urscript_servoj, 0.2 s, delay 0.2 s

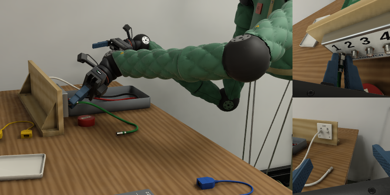R joints 1 16 14 125 57 -49 136, 725 -348 135, 91 41 -7, 41 -87 26, 110. L joints 72 41 -89 103 11 -95 -128, 897 266 81, 71 54 -44, 13 -72 -68, 12. Torso joints 642. Camera 979 1631 452, -21 -94 -25, -98 22 0
servoj([0.0178, 0.2764, 0.2512, 2.1749, 0.9903, -0.8518, 2.3693]) # right
rq_move(0) # right
servoj([1.2496, 0.7224, -1.5509, 1.7894, 0.1944, -1.6544, -2.2314]) # left
rq_move(228) # left
set_torso([0.642])

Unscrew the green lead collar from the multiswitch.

servoj([0.0201, 0.2763, 0.2499, 2.1713, 0.9889, -0.8521, 2.3697]) # right
servoj([1.0544, 0.8821, -1.2540, 1.8707, 0.3824, -1.1224, -1.7516]) # left
rq_move(255) # left
